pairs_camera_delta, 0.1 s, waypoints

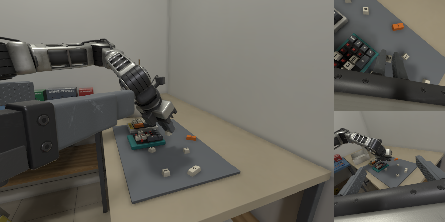R -92 -12 154, 35 -19 92, 94 11 -33, 110. L 6 55 571, 40 63 67, 76 19 -62, 15. Camera 299, 2 -96 -28

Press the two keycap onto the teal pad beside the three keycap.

R: position x=+0 y=+0 z=+0 | L: position x=-47 y=-6 z=+22 rotation rx=+0.7 ry=-28.0 rz=-7.5 grip=-3
